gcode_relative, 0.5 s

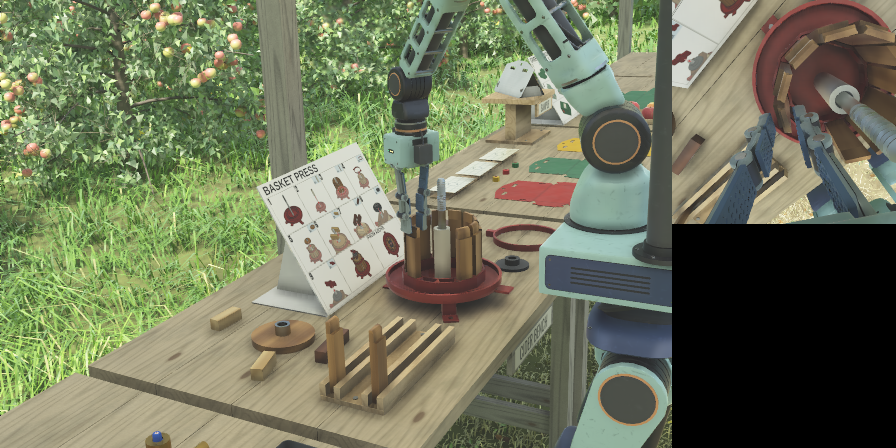R 437 -85 983, 0 0 -100, -50 -87 0, 24. Base. Camera -276 1368 1509, 50 -81 -31, -86 -51 -6

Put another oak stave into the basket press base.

G91 G1 X-9.0 Y85.3 Z18.5 A0.1 B-0.2 C25.8 S23.9
